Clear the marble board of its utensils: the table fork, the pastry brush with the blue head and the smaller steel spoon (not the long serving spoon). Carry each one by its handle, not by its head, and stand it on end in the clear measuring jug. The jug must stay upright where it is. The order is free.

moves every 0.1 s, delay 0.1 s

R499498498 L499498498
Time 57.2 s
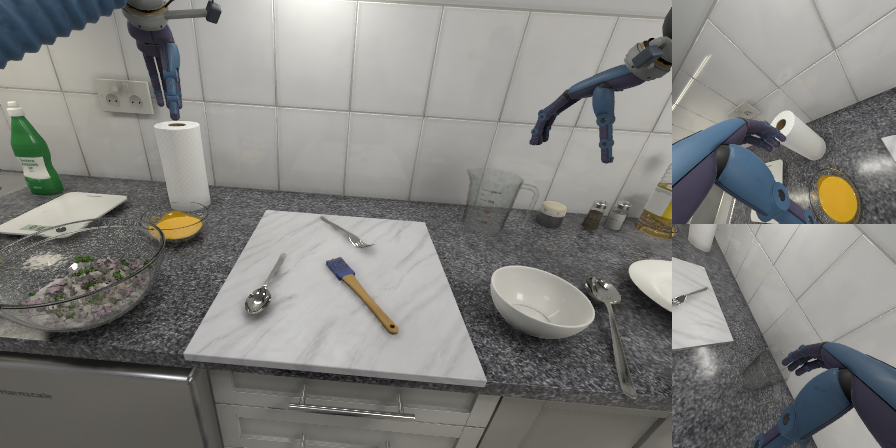C529 R616536403500600500460500592116t515473639i523611642m506611642r489611637e670568306 L423530412500600500540500408116t515527639i523389642m506389642r490388637e367531299

hold
Rr500488501
Rr499450491
Ri501500500r500428464
Rr502441437
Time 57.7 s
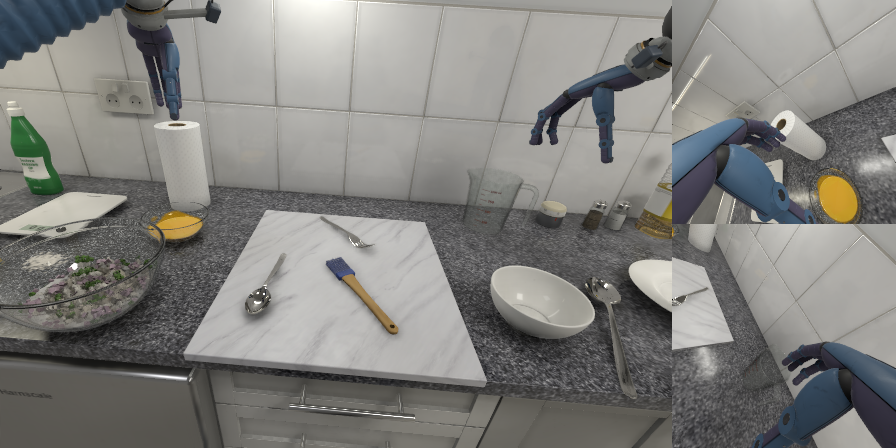C529 R616536403500600500460500592116t515473639i523611642m506611642r489573633e670567306 L423530412500600500540500408116t515527639i523389642m506389642r490388637e367531299

Rr502474447
hold
Rr501500492
hold
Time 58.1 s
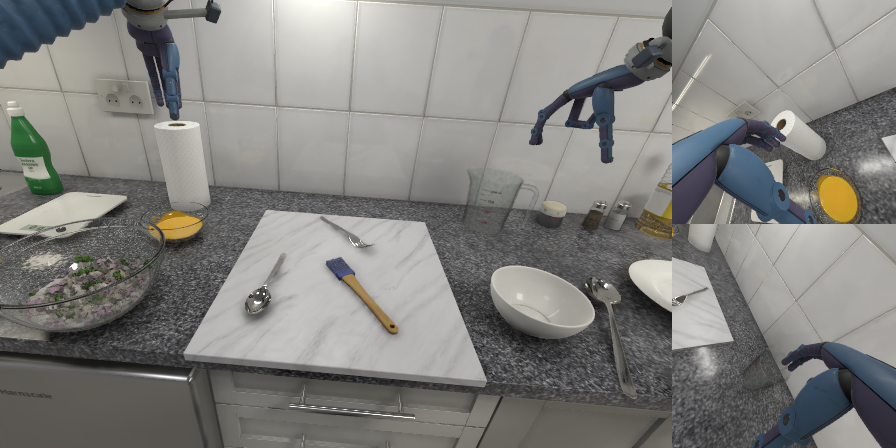C529 R616536403500600500460500592116t515473639i524611642m506611642r491531572e670567306 L423530412500600500540500408116t515527639i523389642m506389642r490388637e367531299

Rr500500499
Re503496495
hold
Re503494495
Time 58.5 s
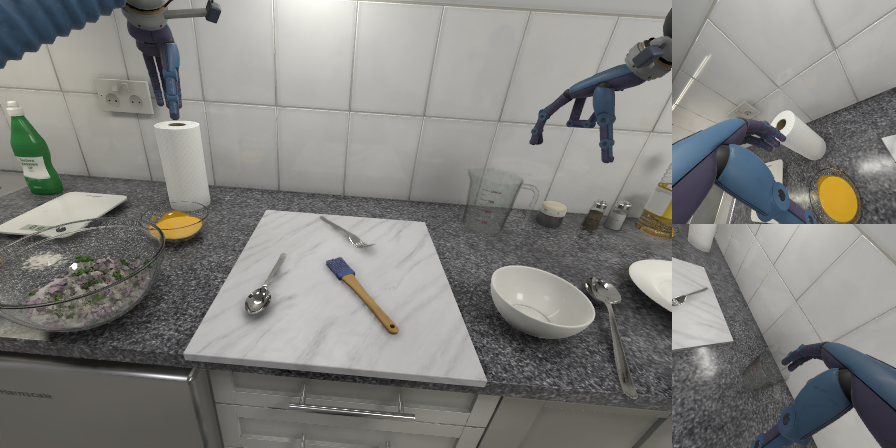C529 R616536403500600500460500592116t515473639i524611642m506611642r491531570e670567306 L423530412500600500540500408116t515527639i523389642m506389642r490388637e367531299

hold
Re503493495
hold
hold
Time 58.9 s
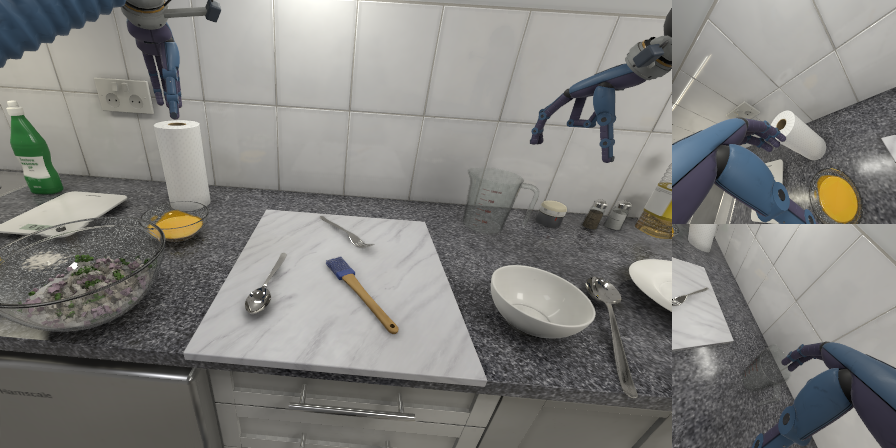C529 R616536403500600500460500592116t515473639i524611642m506611642r491531570e671564304 L423529412500600500540500408116t515527639i523389642m506389642r490388637e367531299

Re502495497
hold
hold
Re502496498
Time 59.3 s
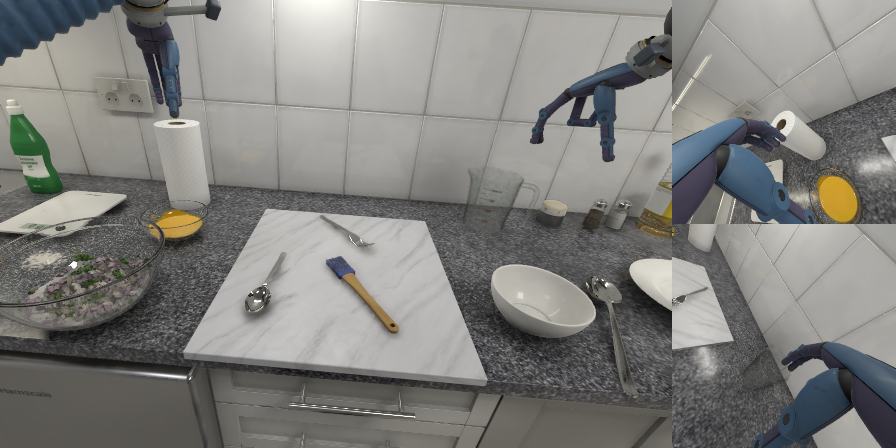C529 R616536403500600500460500592116t515473639i524611642m506611642r491531570e672562302 L423529412500600500540500408116t515527639i523389642m506389642r490388637e367531299

hold
hold
Re502498498
hold
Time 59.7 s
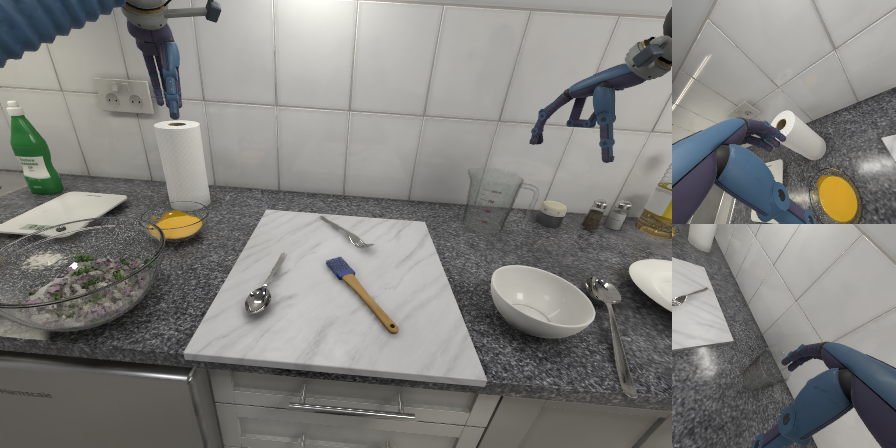C529 R616536403500600500460500592116t515473639i524611642m506611642r491531570e672562302 L423530412500600500540500408116t515527639i523389642m506389642r490388637e367531299

hold
hold
hold
hold
hold
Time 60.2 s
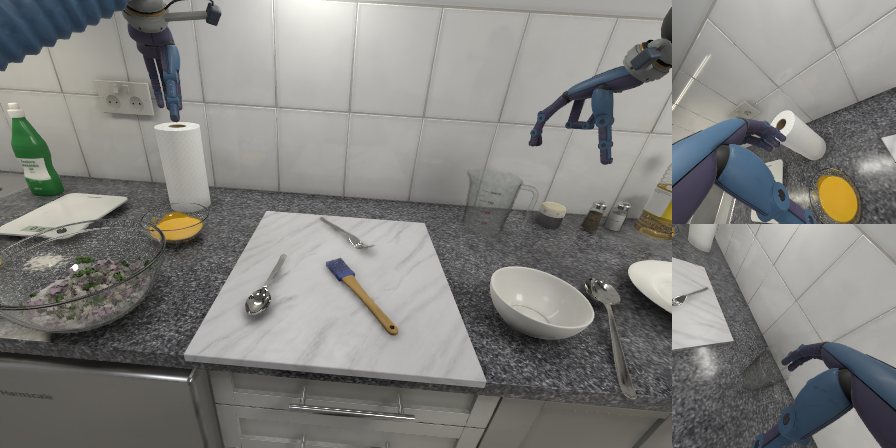C529 R616537403500600500460500592116t515473639i524611642m506611642r491531570e673562301 L423530412500600500540500408116t515527639i523389642m506389642r490388637e367532299

hold
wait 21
R488498500500504500500t500503501i500497500m500497500
R475499501500508500500t500506502i500493500m500493500
R461500502500511500500t500509502i500491500m500490500
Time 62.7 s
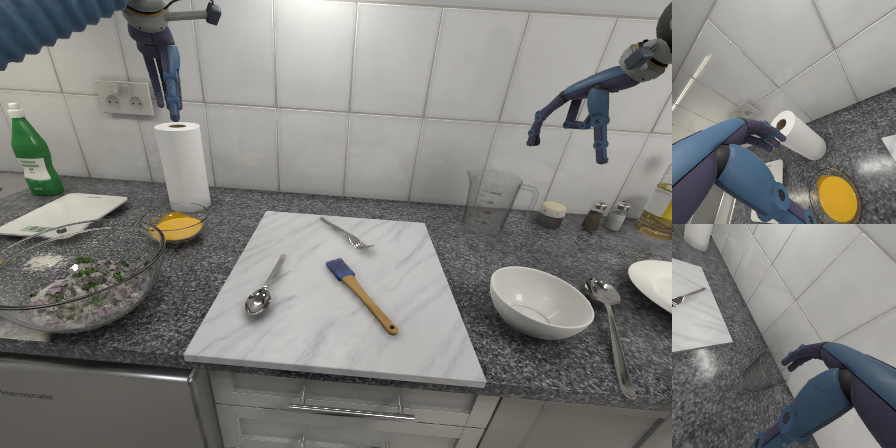C529 R613537404500600500464500593116t515474639i524608642m506609642r491531570e672561302 L423530412500600500540500408116t515527639i523389642m506389642r490388637e367532299

R452500502500514499500t500511502i500490500m500490500
R445502503500516499500t500510503i500490500m500490500
R443503504500517500500t500509502i500490500m500490500
R443505504500518501500t500511500i500490500m500489500
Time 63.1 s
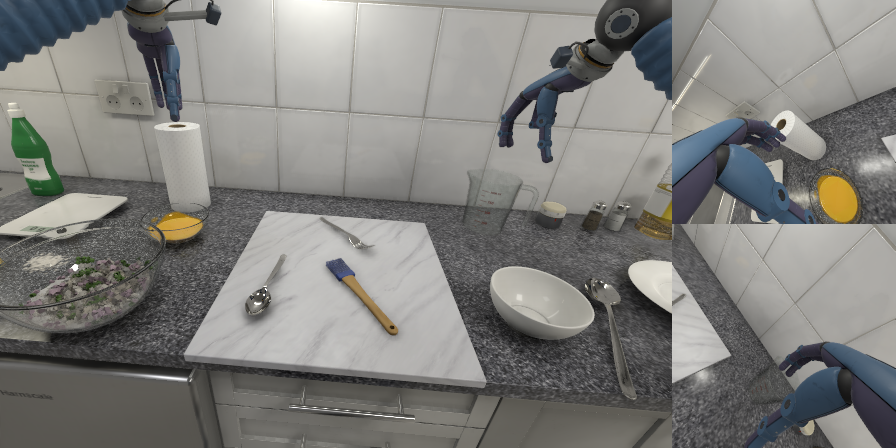C529 R593538406501600499484501599093t515487643i524595642m506595642r491531570e670549305 L423530412500600500540500408116t515527639i523389642m506389642r490388637e367532299

R443507503500518501500t500511499i500489500m500489500e480455519
R443508503500518500500i500489500m500489500e475455523
R443510504500518500500t500501500i500489500m500490500
R443510504500517501500t500503497i500490500m500490500
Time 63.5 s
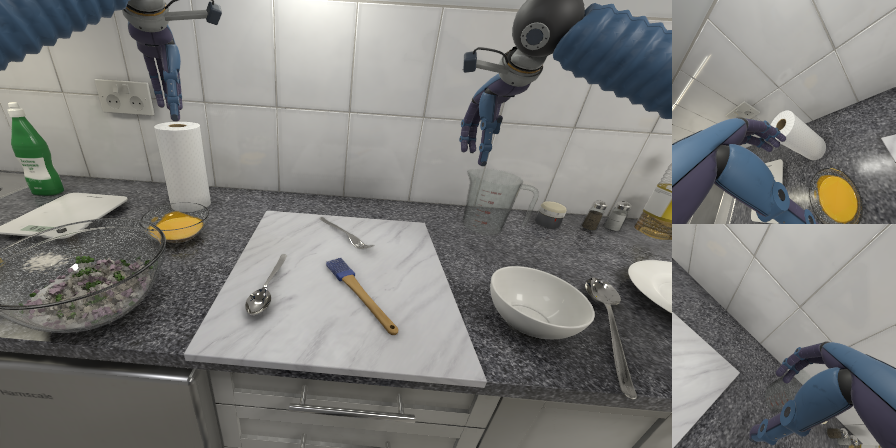C529 R569542408501600498510502599070t515496646i524581642m506581642r491531570e662530313 L423530412500600500540500408116t515527639i523389642m506389642r490388637e367531299

R444512503500517501500t500505499i500495500m500495500
R445514503500518500500t500506500i500495500m500495500
R445515504500518500500t500507501i500496500m500496500e451461530
R446517504500518501500t500509501e448467531
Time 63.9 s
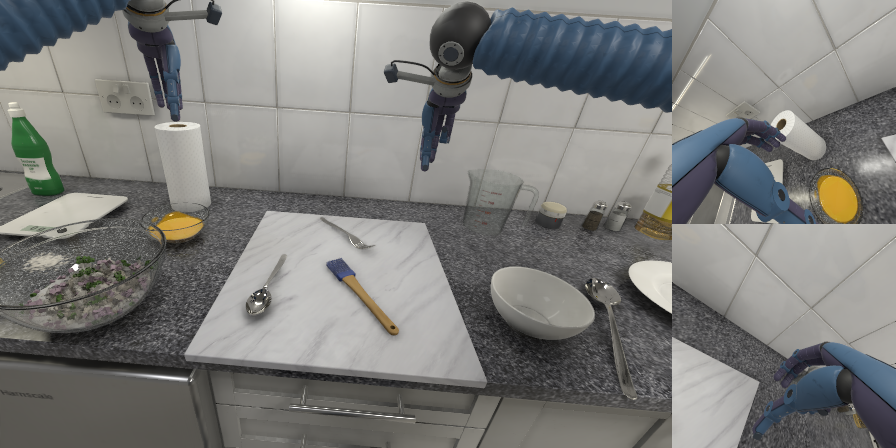C529 R549547410500600498532502595057t515501643i524573642m506573642r491531570e647510323 L423530412500600500540500408116t515527639i523389642m506389642r490388637e367531299

R448520503500517501500t500505501e446473531
R451525503500517501500t500505500e446478530
R455532502500518501500t500502501i500499500m500499500e446487531
R461539502500518500500t500509501i499496499m500496499r500501498e450495530
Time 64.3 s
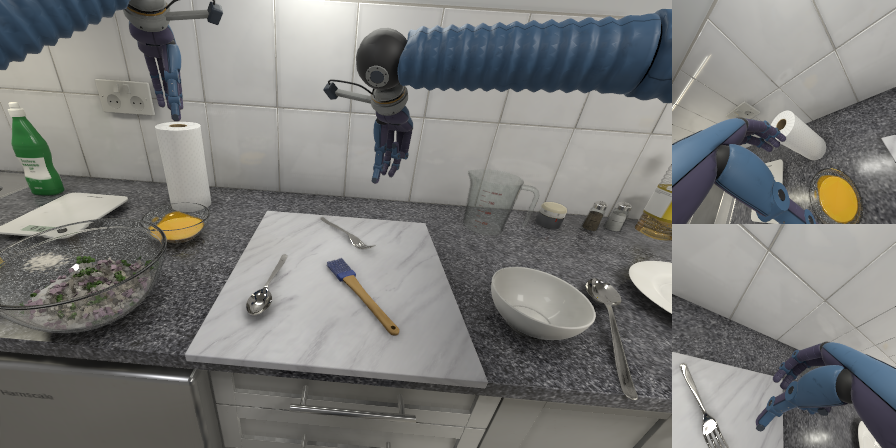C529 R525559412498600497557503582045t515510644i524570642m506570642r491531570e626497335 L423530412500600500540500408116t515527639i523389642m506389642r490388637e368531299

R468544501500517500500t500502500i500501500m501500500r500501500
R476545501500516501500t500504500i500499499m500499499r500500499
R484543500500515501500t500498499i500502500m500502500r500499501
R490536499500511500500
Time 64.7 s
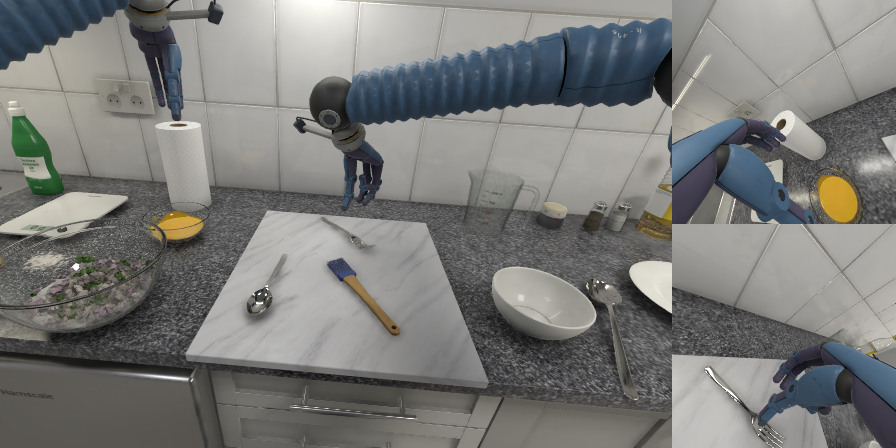C529 R513578414497600497576504565039t515515645i524568641m506568641r491532569e608496346 L424530412500600500540500408116t515527639i523389642m506389642r490388637e368531299

R494527499500506500500m500502501e485512514 L500498498
R497513498
R499503498500501500500
hold
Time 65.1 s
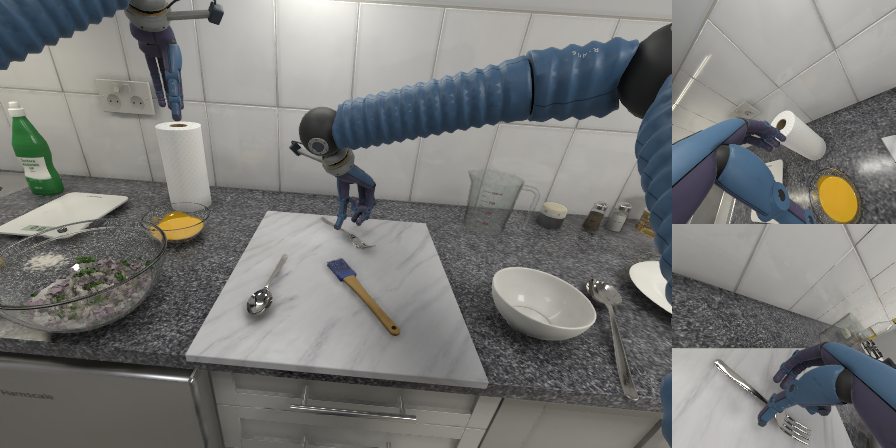C529 R511588414497600497581504559041t515514644i523570642m506570642r491531570e602499351 L424530412500600500540500408116t515527639i523389642m506389642r490388637e368531299

hold
hold
hold
hold
R500496498
